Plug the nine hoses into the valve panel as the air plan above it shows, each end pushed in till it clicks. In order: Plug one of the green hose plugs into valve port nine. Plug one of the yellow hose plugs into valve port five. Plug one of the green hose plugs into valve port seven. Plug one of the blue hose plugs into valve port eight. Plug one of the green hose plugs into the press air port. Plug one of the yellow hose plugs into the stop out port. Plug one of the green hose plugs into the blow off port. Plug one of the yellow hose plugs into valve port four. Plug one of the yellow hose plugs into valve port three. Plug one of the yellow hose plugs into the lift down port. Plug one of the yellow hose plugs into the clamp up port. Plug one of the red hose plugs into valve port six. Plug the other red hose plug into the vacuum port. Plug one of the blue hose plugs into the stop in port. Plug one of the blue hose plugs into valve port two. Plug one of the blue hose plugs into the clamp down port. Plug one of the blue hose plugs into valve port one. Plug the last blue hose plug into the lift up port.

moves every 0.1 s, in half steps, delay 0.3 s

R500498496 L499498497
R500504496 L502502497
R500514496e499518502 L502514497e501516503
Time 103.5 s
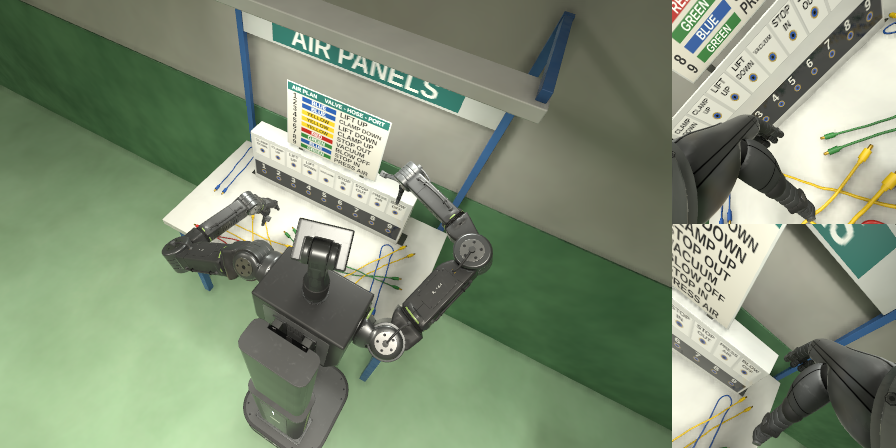C554 R583737454500600500550500586081t513490603i518589604m503590605r489590602l476588586e607692366 L462811474500600500450500414081t513510603i518411604m503411605r489410602l476412586e401768398

R502532497e499536502 L502532497e501534503
R502550497e499552502 L499550497e502550501
R501562498e501558503 L499562497e502556501
R499564497e501558503 L499562497e502558501
R500560496e501558503 L501560498e502556501
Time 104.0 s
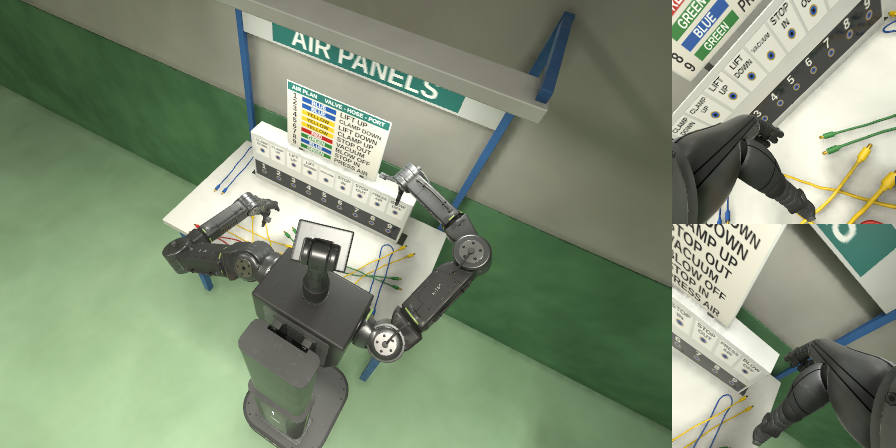C554 R583740454500600500550500586081t513490603i518589604m503590605r489590602l476588586e607694366 L462814474500600500450500414081t513510603i518411604m503411605r489410602l476412586e401770398

R500552496e501556503 L501552498e501554503
R502550497e499554502 L501548498e501552503
R502550497e499554502 L500548496e499552502
R502550497e499554502 L500548496e499554502
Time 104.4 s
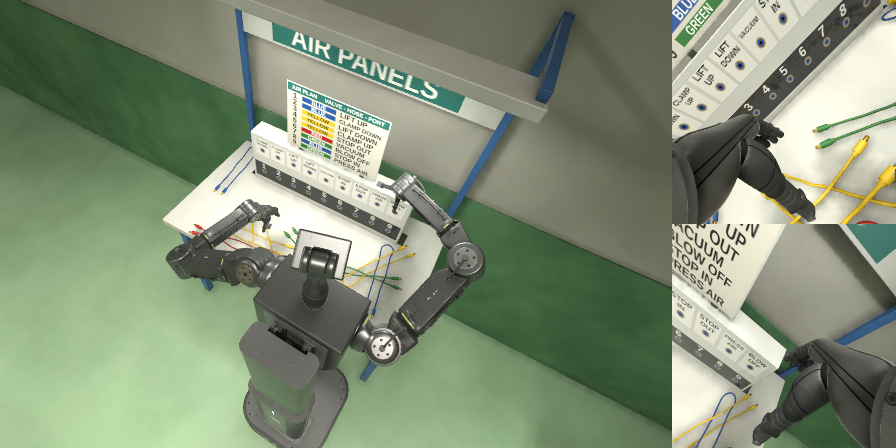C554 R583750454500600500550500586081t513490603i518589604m503590605r489590602l476588586e607704366 L462825474500600500450500414081t513510603i518411604m503411605r489410602l476412586e401780397

R502544497e497552501 L499544497e499552502
R502530497e497540501 L501530498e500540504
hold
hold
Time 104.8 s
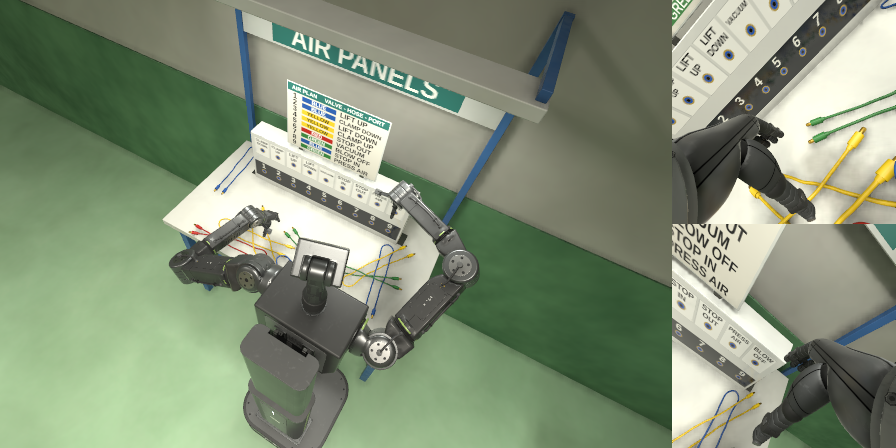C554 R583759454500600500550500586081t513490603i518589604m503590605r489590602l476588586e607713366 L462833474500600500450500414081t513510603i518411604m503411605r489410602l476412586e401789397

hold
hold
hold
R499500497 Li499500500m500510501r500506501l500501500
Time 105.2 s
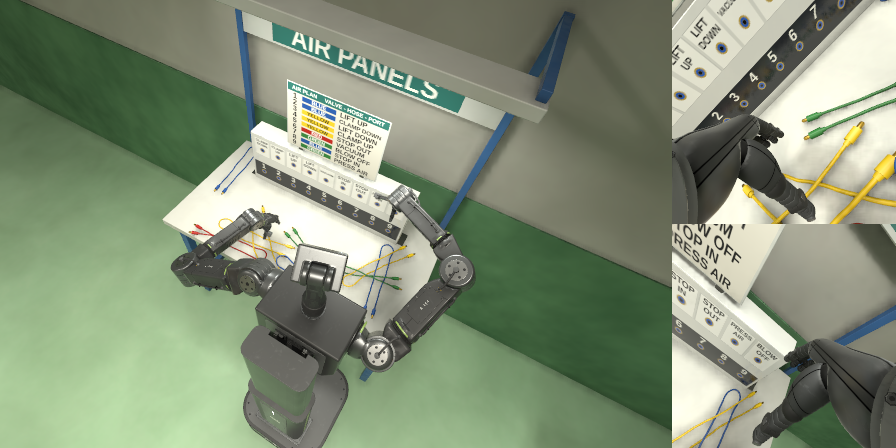C554 R583763454500600500550500586081t513490603i518589604m503590605r489590602l476588586e607718366 L462837474500600500450500414081t513510603i518411604m503411605r489410602l476412586e401794398

Li497500500m500537490r500528499l501515506
Li496500500m501549469r501552479l504541500
Li496500500m502536462r502547457l506552478
Lm501516472r500525460l504536462
Lm501504488l502513468
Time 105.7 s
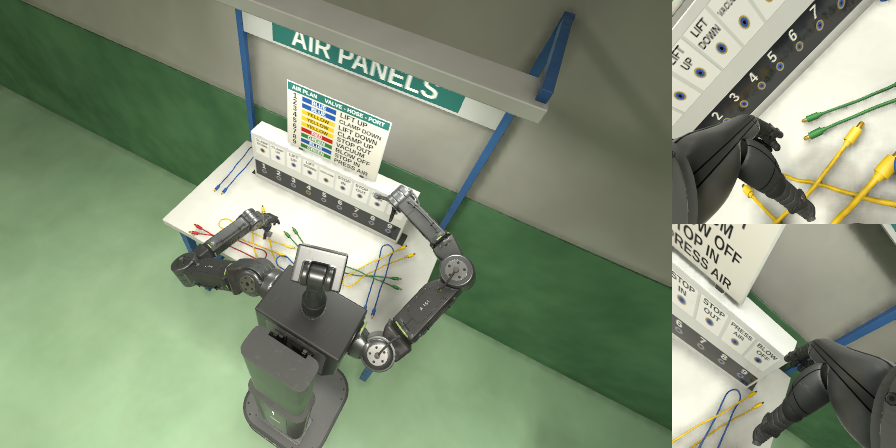C554 R583763454500600500550500586081t513490603i518589604m503590605r489590602l476588586e607718366 L462837474500600500450500414074t513510603i516411604m503437601r490430603l477422590e401794398

Lm500502494l500500485
Lm500500496r501500498l500500494
R505502491501502503500t500505501i500495501m500495500r500495500l500497502 L507498495t500495501i500509500r501499496l500500497
R512506479500504504500t500510501i500490501m500489500r500489500l500492504e504490484 L522496489499500497500t500491500i500515493
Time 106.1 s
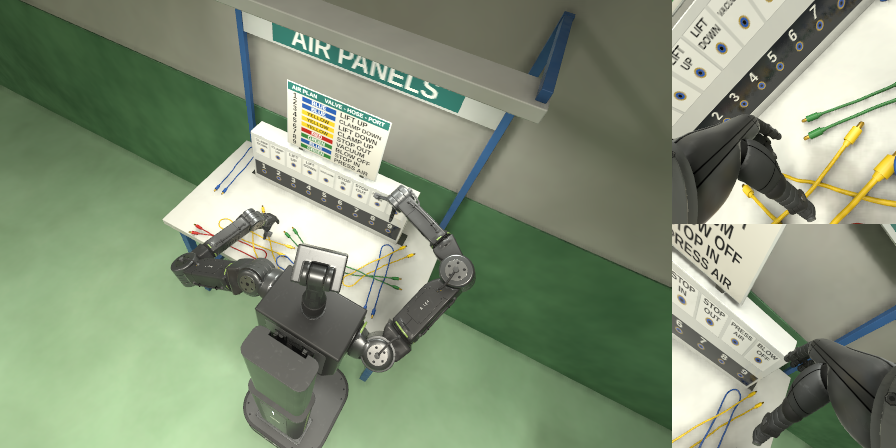C554 R583763454500600500550500586081t513490603i518589604m503590605r489590602l476588586e607718366 L462837474500600500450500414061t513510603i513411604m505464566r491467559l482468555e401794398

R525514459500510509500t500511501i500487501m500488500r500488500l500491504e515486465 L548492479498498495500t500489496i500515489
R542522434498518515500t500512500i500489500m500488500r500488500l501491504e534494443 L581488465496496491500t500488489i500511488
R557532411498524520500t500511500i500489500m500488500r500488500l501492502e554510425 L609484453493494487500t500489487i501510493
R568538396498530524500t500512500i500489500m500488500r500488500l500489501e565522408 L629482446492494486500t500489491i501510498
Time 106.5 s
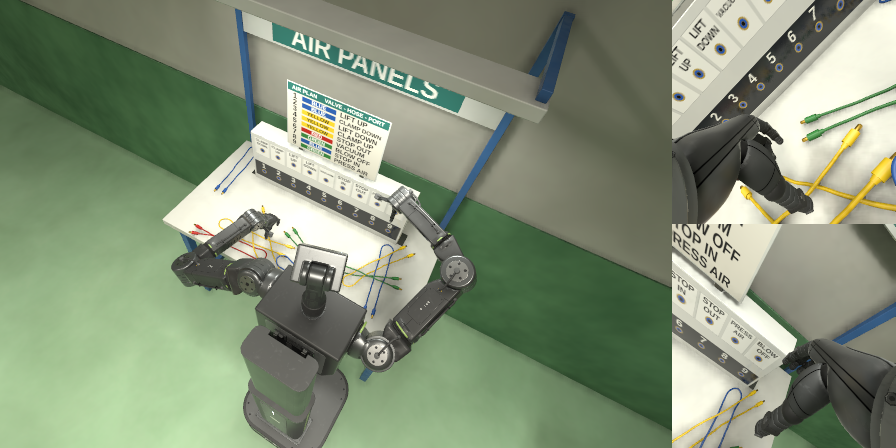C554 R584764453499600500552501586072t513497605i518581606m503582605r490582602l476582589e607718365 L464837474501600499450500414047t513503604i513425601m505463563r492466556l482468551e401794398

R573542387499532527500t500512500i500489500m500488500r500488500l500487500e568532396 L639480445491494483500t501489496i501505500
R573544383500534528500t500511500i500489500m500489500r500490500l500488500e565540388 L641480444491494483500t501490499i501505500e563538559
R571544382500534528500t500508500i500494500m500495500r500495500l500494500e559550379 L641480444492494482500t500496500i500504500e563520572
R572544380502534529500t500503500i500496500m500496500r500497500l500497500e551558373 L639482445492494482500i500503500e565506580
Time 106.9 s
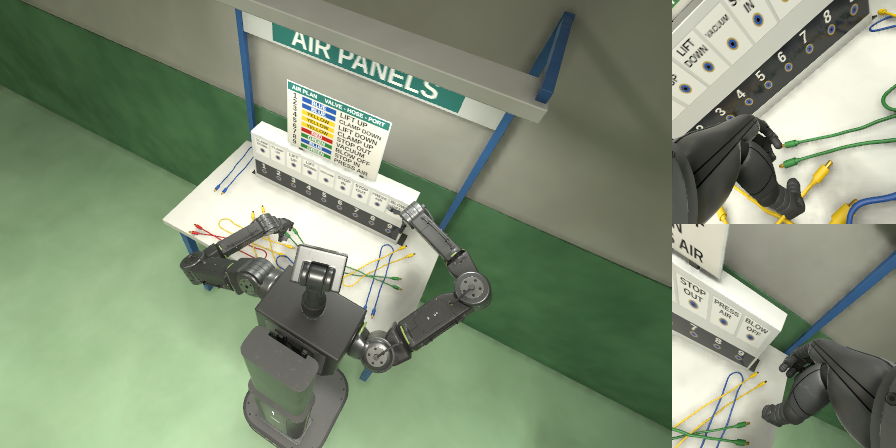C554 R593769438487599501563508578043t513511605i518566606m503567605r490567602l477569592e615718353 L483835466507600496453500412026t513489591i514438592m505463563r492466555l482468551e406799403

R569546381502536529500i500497500 L637482444492494482500e575506579
R572546380503536527500t501509498i500494499m500496499l500499500 L637482444492496482500t501498500e589508575
R569546381506536526500t500501500i500500499m500499500 L640482443492496482500t500499499i500503499l500500499e599506574
R571546382506536526500i500502500m500501500 L640482443492494482500t500494497i501507497m500500498r500500498l501499498e608502572
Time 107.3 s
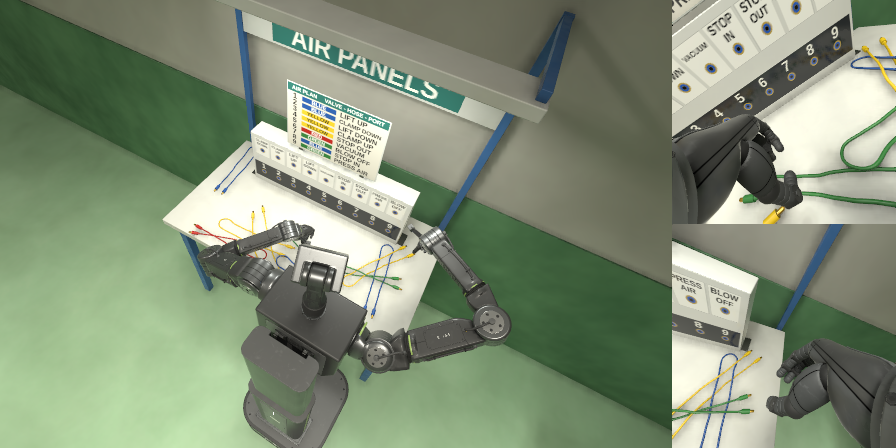C554 R605777419471596506575518564026t513520605i518558606m503558605r490559602l477560592e626726332 L507832457517598491456500410017t513483591i514442592m505463563r492466555l482468551e417804414

R569546381506538526500 L639482445492494482500t500499499i500501499m501500500r499500500l501500500e615494569
R570546379509538525500 L637482444492494482500t501499501i500497501e620486565
R568546382510538524500 L633488446493496484500m500500501r500500501l500500501e618478559
R564544387511536522500e446606387 L624498450493496484500e615474548
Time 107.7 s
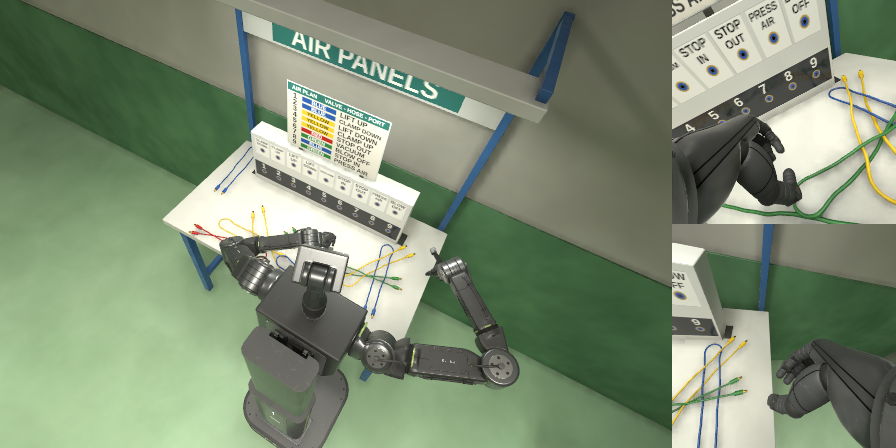C554 R616784400459590517583529548023t513522605i518557605m503557605r490558602l477560592e630740309 L531829448527596488459500409012t514479589i515446590m505463561r492466554l482467549e433806426

R555538402508532518500e446576408 L611512454494496485500e602482530
R541530422506526515500e453542432 L596526460494496485500e588504506
R527518448502518508500e469518457 L586538466495496488500e579522487
R513508473 L580544467495496488500e572534474
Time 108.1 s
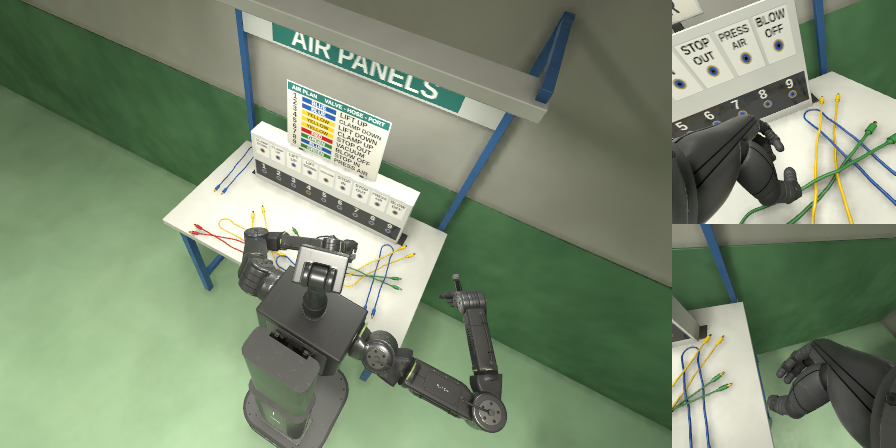C554 R628792381452581533587539532024t513521605i518557605m503558605r490558602l477560592e624760287 L554828439536592485462500407014t515479591i515442592m505464562r492466555l482467550e453803437

L579548469495496488500e569536467
L579548466497496489500e566534464
L579548466497496489500
L579548466497498489500
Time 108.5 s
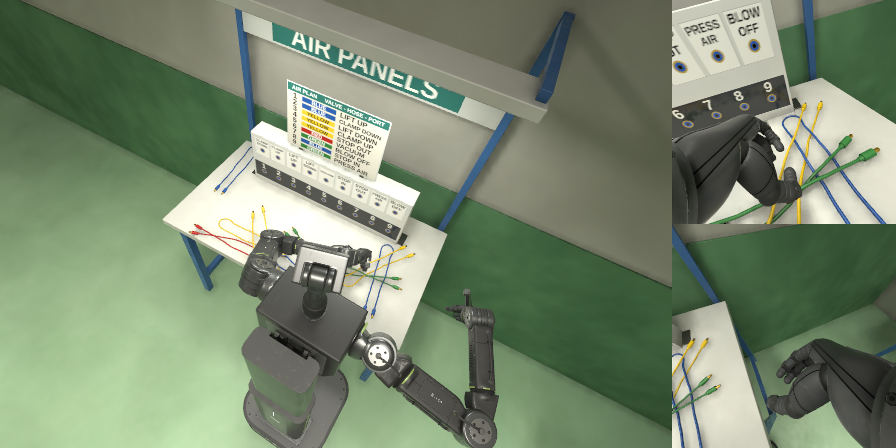C554 R633795373451578539587543524024t513521605i518557605m503558605r490558602l477560592e618766277 L570834434542589484465500406014t515479591i515442592m505464562r492466555l482467550e467805436

L576550467497498489500
L572548469497496489500
L564542472496496491500
L549532477e545510468
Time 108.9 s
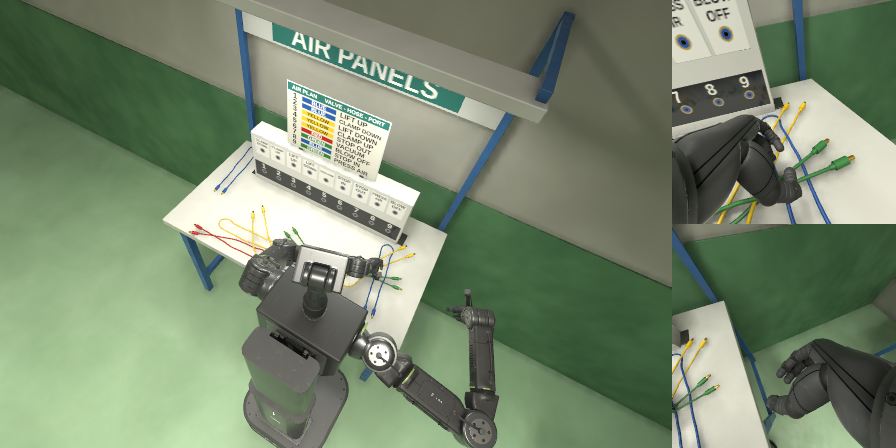C554 R633795373451578539587543524024t513521605i518557605m503558605r490558602l477560592e617766277 L584842428548586483466500406014t515479591i515442592m505464562r492466555l482467550e479810430

L531522485498498495500e531504481
L516512493
L504504497
hold
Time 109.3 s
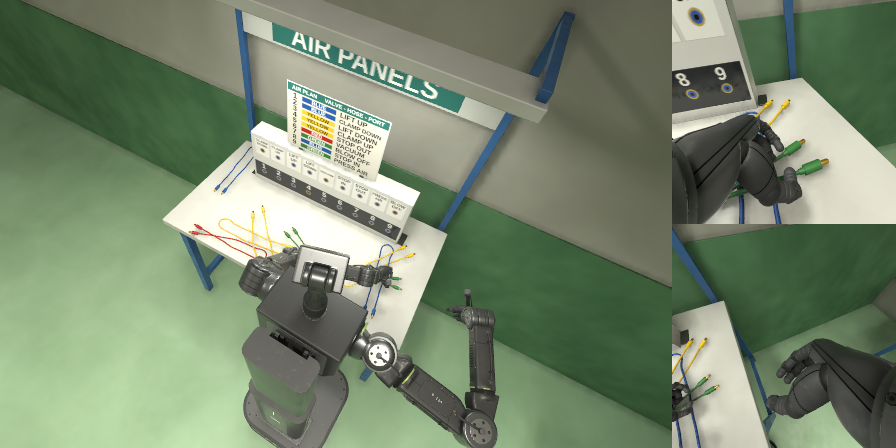C554 R633795373451578539587543524024t513521605i518557605m503558605r490558602l477560592e617766277 L595848424552584482468500405014t515479591i515442592m505464562r492466555l482467550e488813423

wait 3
R497498498 L496498500
R494496499
hold
hold
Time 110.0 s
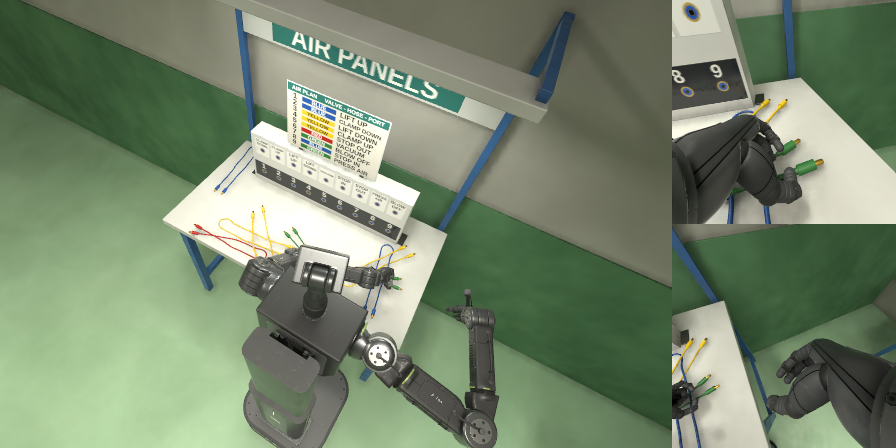C554 R633795373451578539587543524024t513521605i518557605m503558605r490558602l477560592e617766277 L596850423553583482468500405014t515479591i515442592m505464562r492466555l482467550e490813422

R498498499
hold
hold
L502504497503500499500
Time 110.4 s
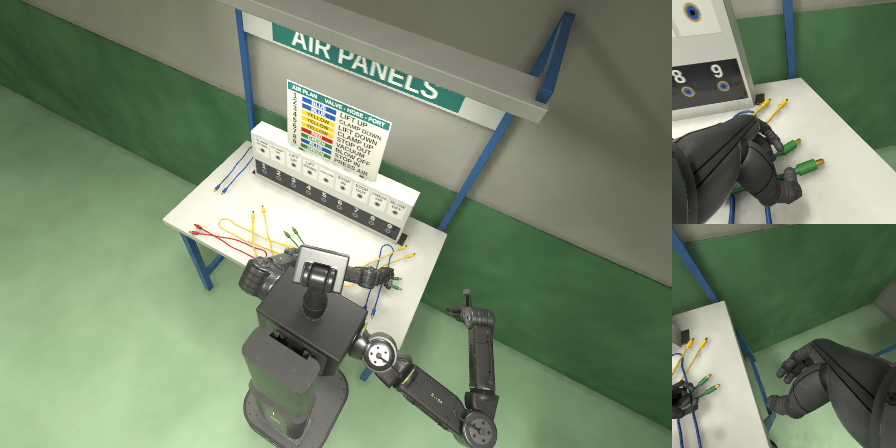C554 R632795373451578539587542524024t513521605i518557605m503558605r490558602l477560592e617766277 L596849423553583482468500405014t515479591i515442592m505464562r492466555l482467550e490814422

L507512495505502498500
L515522490509504496500
L520530488512504495500
L520534488510504494500
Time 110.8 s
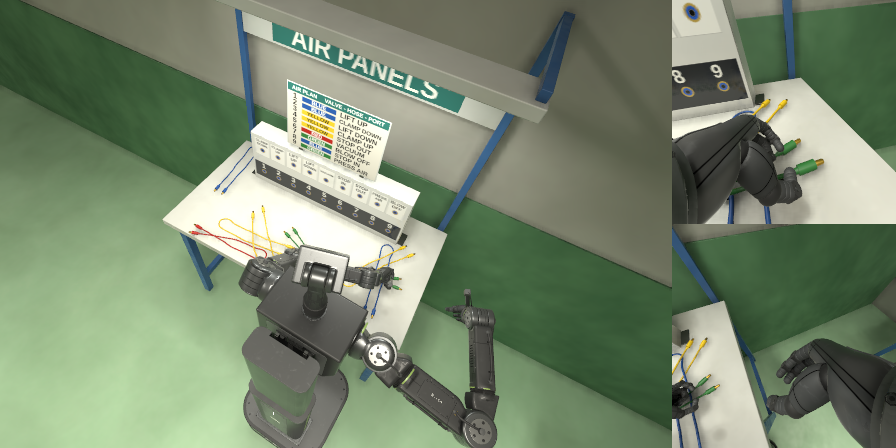C554 R633795373451578539587543524024t513521605i518557605m503558605r490558602l477560592e617766277 L596850423553583483468501405014t515479591i515442592m505464562r492466555l482467550e490814422

L515532490
L508524493504500497500
L505516496
hold
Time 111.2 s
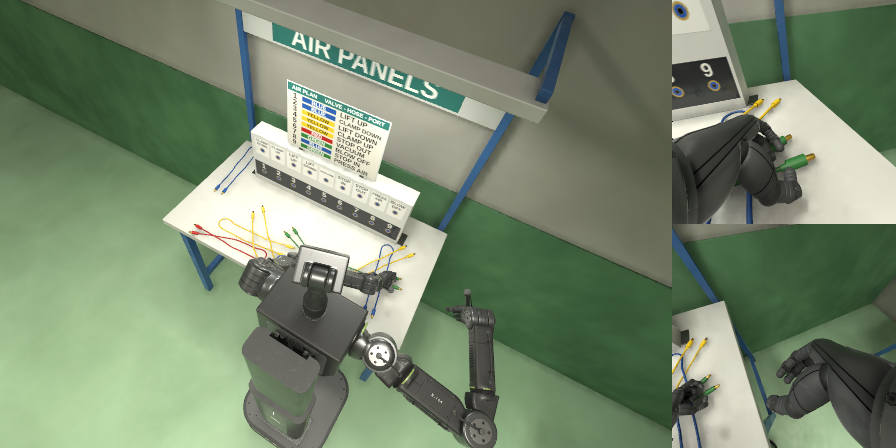C554 R633795373451578539587543524024t513521605i518557605m503558605r490558602l477560592e617766277 L599854422554583486466507406014t515479591i515442592m505464562r492466555l482467550e493815419

hold
hold
Lt500497499i500503500
Lt500494499i500505500
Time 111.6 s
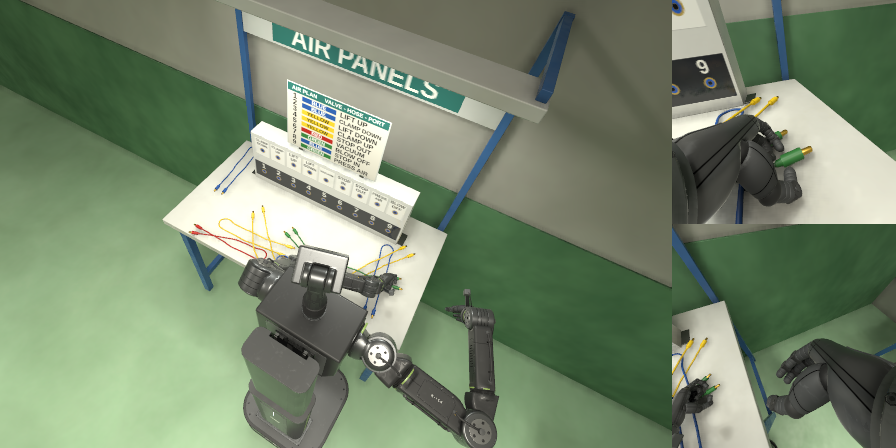C554 R632794373451578539587542524024t513521605i518557605m503558605r490558602l477560592e617766277 L601857421555583488466509406014t515479591i515442592m505464562r492466555l482467550e494816417

Li500505500
Lt500497500i500505500
Li501505500
Lt500499500i501505500
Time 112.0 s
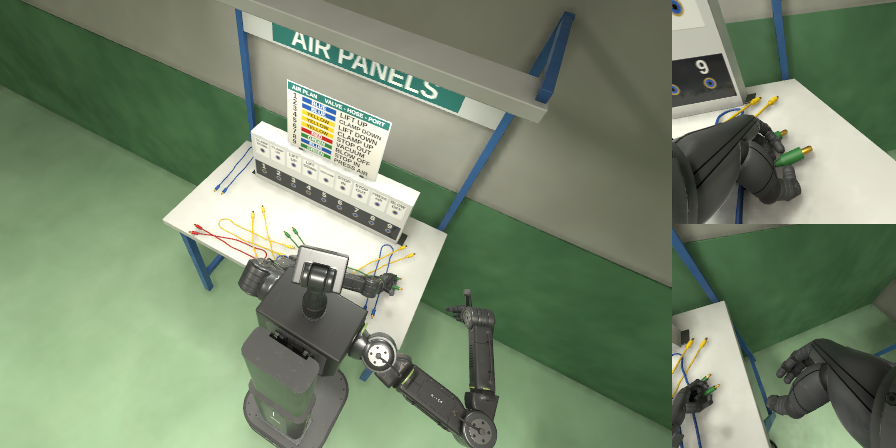C554 R632795373451578539587542524024t513521605i518557605m503558605r490558602l477560592e617766277 L601858421555583488466509406009t515475590i515445592m505464562r492466555l482467550e494816417

Lt500499499i501504498
Lt501488494i502513492m500500498r500500498l500500499
Lt503480488i504519486m500500497l500500498
Lt503478486i502520485r500500498
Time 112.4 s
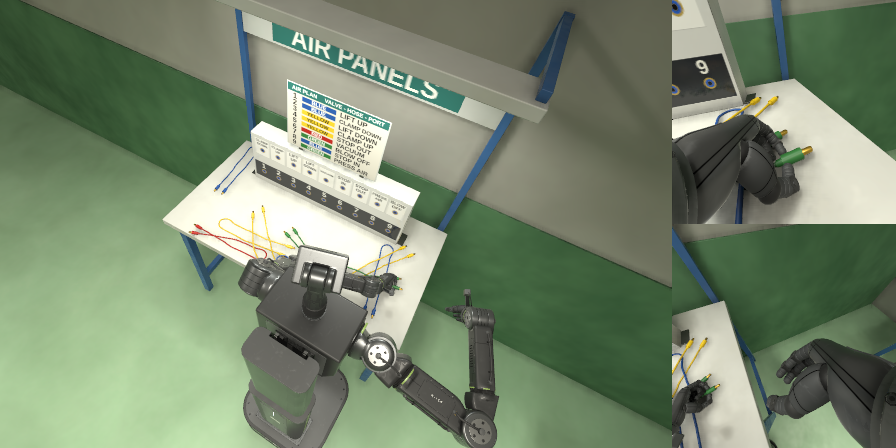C554 R632795373451578539587542524024t513521605i518557605m503558605r490558602l477560592e617766277 L601857421555583488466509406005t514474591i515450592m505464562r492466555l482467550e494816417

Lm500500497r500500498l501500498
L497492498t504478486i503521485r500500498l501499498
L497480498t504478486m500500497r500500498
L498460499t504477485i505522483r500500498l500500498
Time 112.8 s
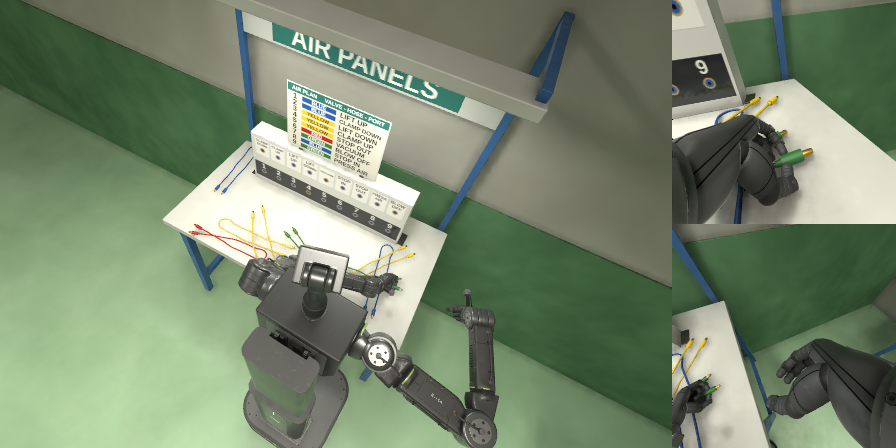C554 R633795373451578539587543524024t513521605i518557605m503558605r490558602l477560592e617766277 L601857421555583488466509406003t514473590i516451591m505463559r492466553l482467548e494816417

L498446499e503484520
L498446499i505523482m500500498r500500498l500500498
L497456498
L497472501
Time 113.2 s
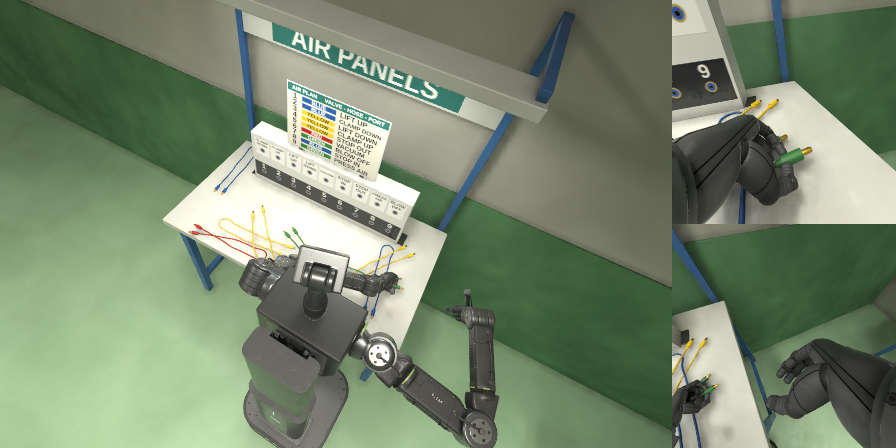C554 R633795373451578539587543524024t513521605i518557605m503558605r490558602l477560592e617766277 L601854421555583488466508406003t514472590i515451592m505463556r492466551l482466546e494816417

Lm500499498r499499498l500499499
hold
L498498499
hold
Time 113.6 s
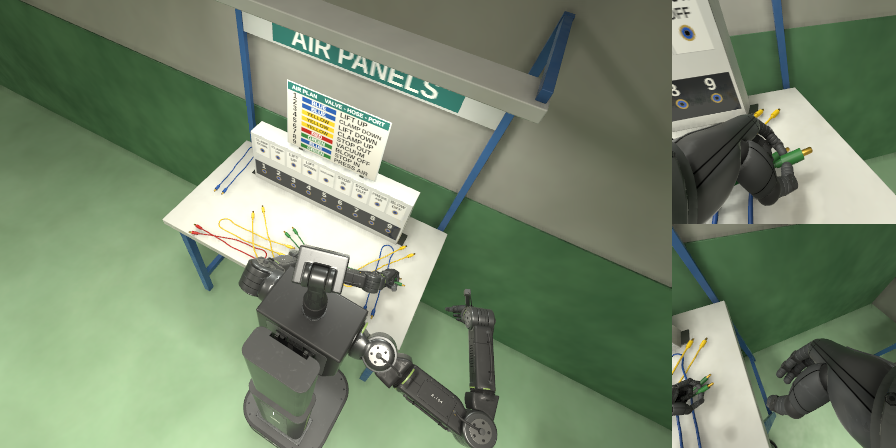C554 R633795373451578539587543524024t513521605i518557605m503558605r490558602l477560592e617766277 L601847421555583488466508406003t514472590i515451593m505463555r492466549l482466544e494813420

hold
L495496504496496503500
L491494511489488503500
L487488523480476507500
L484486532470464508500
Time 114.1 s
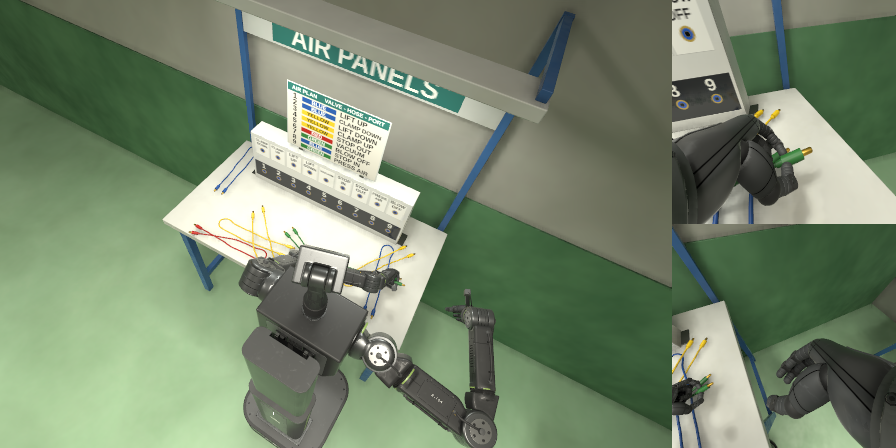C554 R633795373451578539587543524024t513521605i518557605m503558605r490558602l477560592e617766277 L601847421555583488466508406003t514472591i515451593m505462553r491465547l482465543e494813420

L482482540463456509500
L477482545457452508500e516490500
L476482546455450507500e515478515
L475482548455450502500e511468529
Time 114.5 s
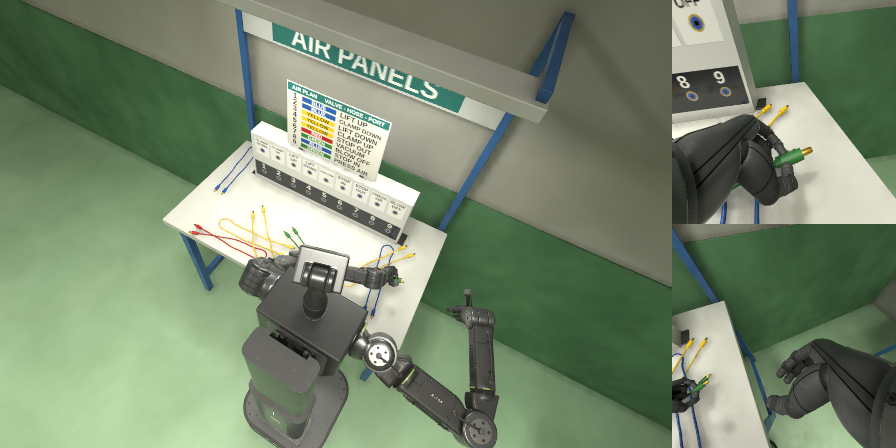C554 R633795373451578539587543524024t513521605i518557605m503558605r490558602l477560592e617766277 L600845424554583486477498403003t514472591i515451593m505462553r491465547l482465543e495813420

L475480548454450500500e504464539
L475482548455450495500e496460544
L474482547455450491500e489462544
L473486549456450489500e483464543
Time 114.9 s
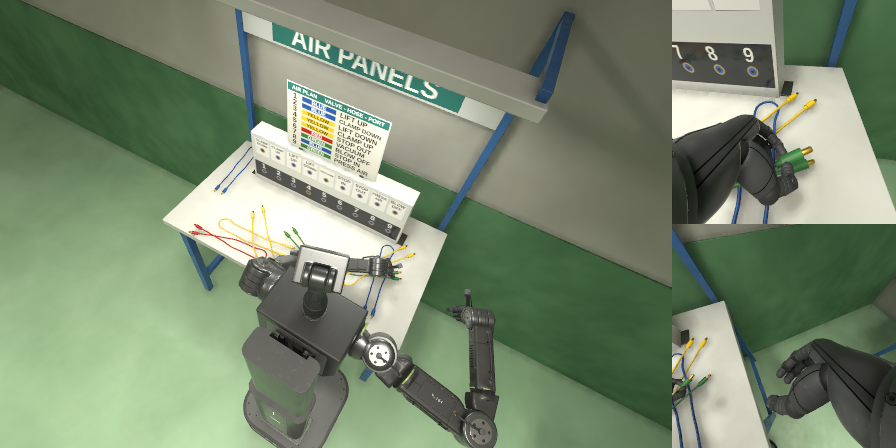C554 R633795373451578539587543524024t513521605i518557605m503558605r490558602l477560592e617766277 L596843432556580480506472404003t514472591i515451593m505462553r491465547l482465543e497810421

L473492549458450485500e476470539
L472496551460448482500e471476534
L472500551462448478500e464480532
L473500549464448475500e462492522
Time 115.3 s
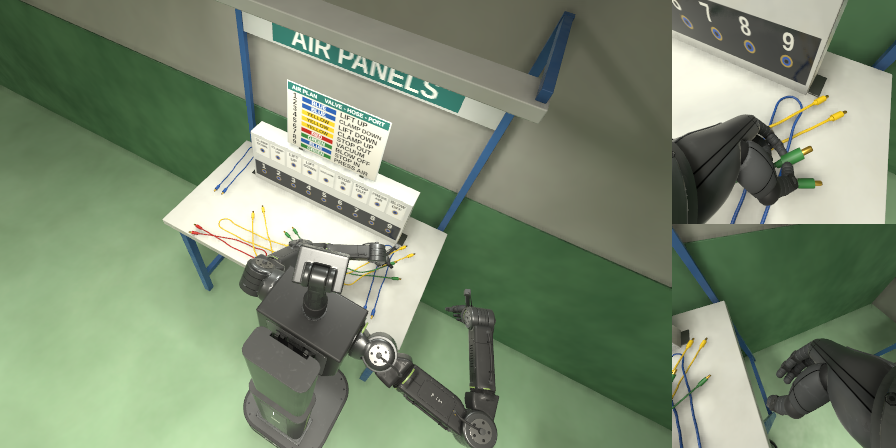C554 R633795373451578539587543524024t513521605i518557605m503558605r490558602l477560592e617766277 L593840440566572478530447421003t514472591i515451593m505462553r491465547l482465543e495804429

L472502546466448471500e460514505
L474502547468450471500e461530492
L477504549473454471500
L483504550479458472500
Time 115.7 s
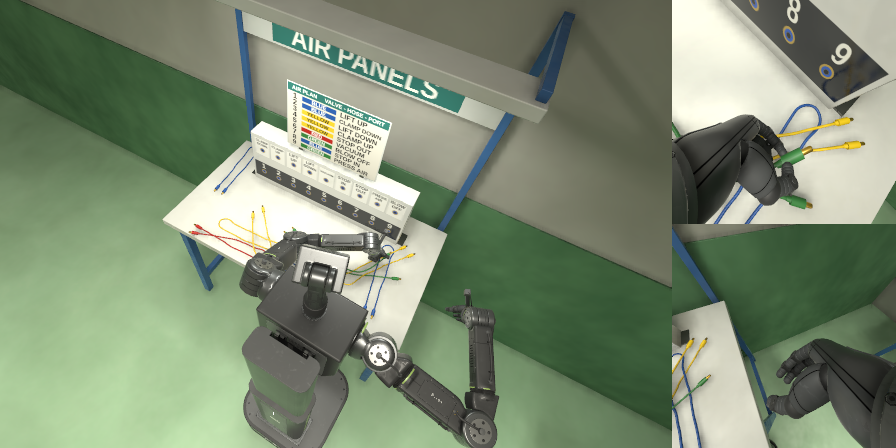C554 R633795373451578539587543524024t513521605i518557605m503558605r490558602l477560592e617766277 L589839449580558485543427447003t514472591i515451593m505462553r491465547l482465543e489801434

L496504553485468478500
L508504555490480485500
L520506555495490493500
L522504554
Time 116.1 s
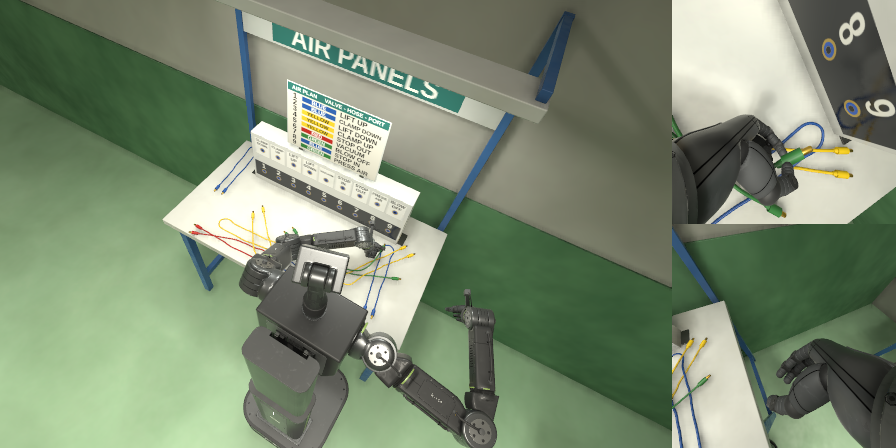C554 R633795373451578539587543524024t513521605i518557605m503558605r490558602l477560592e617766277 L586840458591542501541413473003t514472591i515451593m505462553r491465547l482465543e483806433

L520504541
L513500530
L507500516
hold
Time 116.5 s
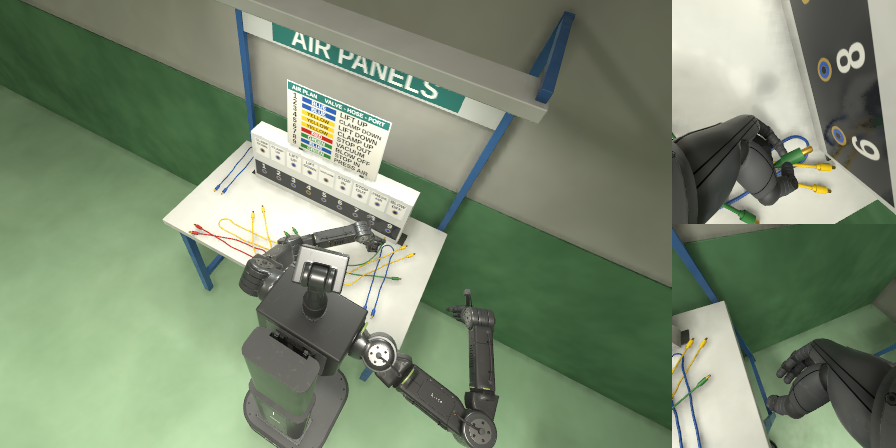C554 R633795373451578539587542524024t513521605i518557605m503558605r490558602l477560592e617766277 L588841467593537507537409481003t514472591i515451593m505462553r491465547l482465543e487805432

L499498502
hold
hold
L497498501
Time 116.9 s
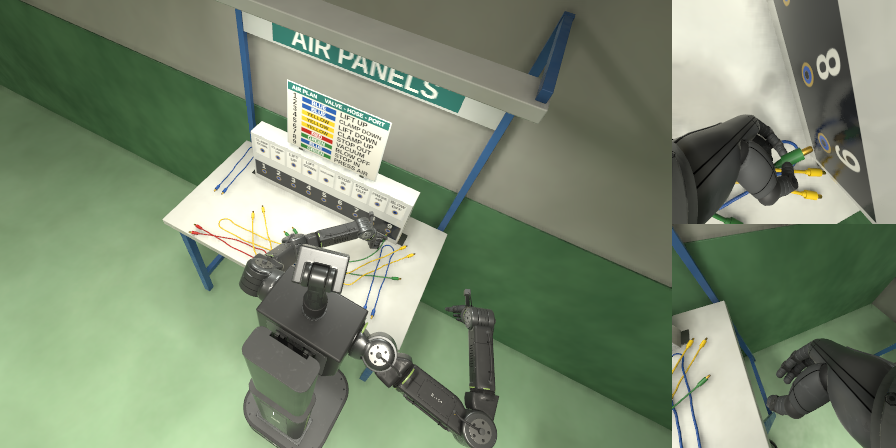C554 R633795373451578539587542524024t513521605i518557605m503558605r490558602l477560592e617766277 L590841472593537507537409480003t514472591i515451593m505462553r491465547l482465543e490803432

L500498504
L501498510
L502498513
L504498514
L505496512
L503496511
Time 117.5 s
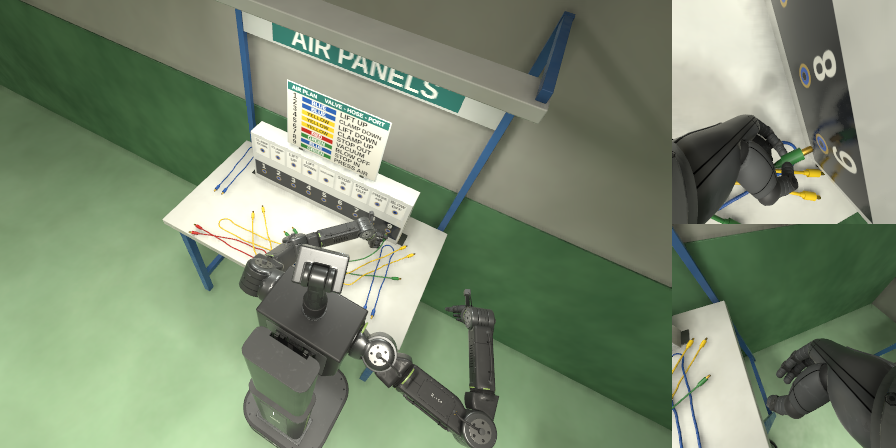C554 R633795373451578539587543524024t513521605i518557605m503558605r490558602l477560592e617766277 L591841472593537507537409480003t514472591i515451593m505462553r491465547l482465543e491803432

L503496511
L503498511
L502498508
hold
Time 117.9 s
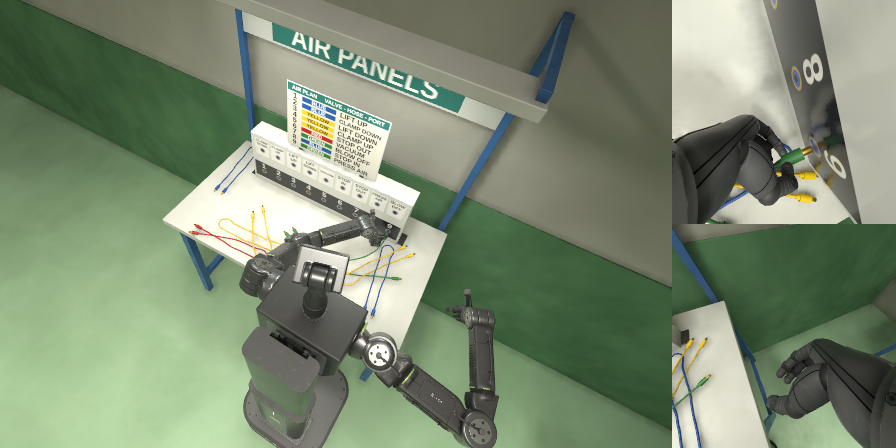C554 R633795373451578539587543524024t513521605i518557605m503558605r490558602l477560592e617766277 L592841475593537507537409480003t514472591i515451593m505462553r491465547l482465543e493801433

hold
L498498499
hold
hold
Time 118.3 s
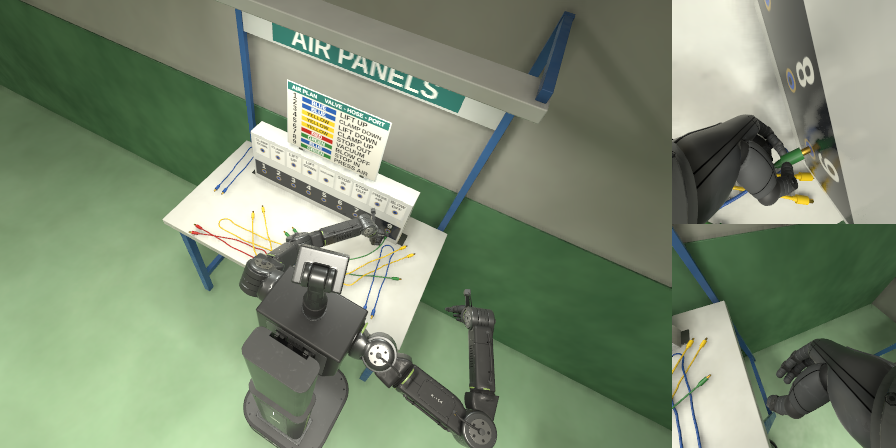C554 R633795373451578539587542524024t513521605i518557605m503558605r490558602l477560592e617766277 L592841476593537507537409480003t514472591i515451593m505462553r491465547l482465543e495800432

hold
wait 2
L496498503
L495496504
L493496508
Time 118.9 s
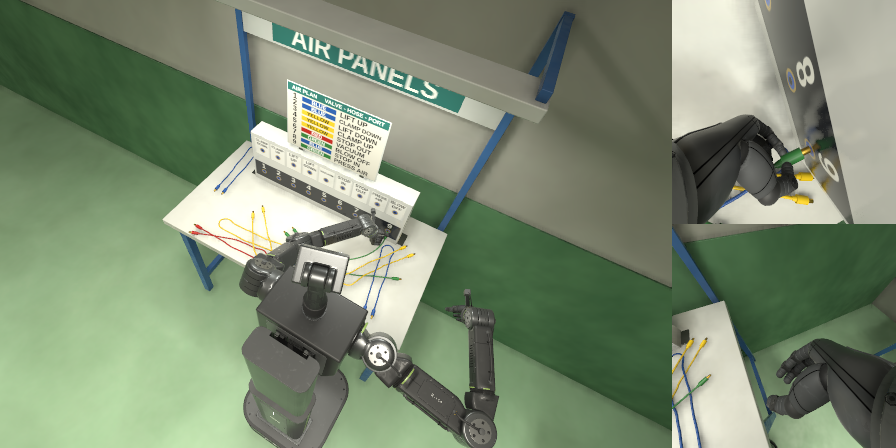C554 R633795373451578539587543524024t513521605i518557605m503558605r490558602l477560592e617766277 L593841476593537508537409480003t514472591i515451593m505462553r491465547l482465543e494800432

L492496509
L494496510
L496496511
L499496511
